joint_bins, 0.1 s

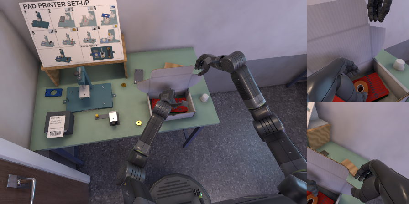R joints 58 16 -32 71 35 -78 30, 652 -127 238, 0 26 -97, 100 0 0, 26, tips 15 27 125, 21 68 126, 4 67 125, -12 68 122, -28 70 110. L joints 35 12 -39 82 25 -52 41, 572 -4 93, 7 -45 -89, -99 8 -12, 53, tips 15 -11 125, 21 -78 125, 4 -80 125, -12 -80 122, -28 -78 109. Torso joints 355. Base. Camera 125 240 1004, 44 -12 -89, -17 -98 5

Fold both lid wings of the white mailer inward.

128 128 128 128 128 128 128 68 128 128 128 128 128 128 128 128 128 128 128 128 128 128 128 131 135 131 138 133 116 130 91 128 125 128 128 128 128 128 131 128 128 131 128 128 128 128 128 128 128 128
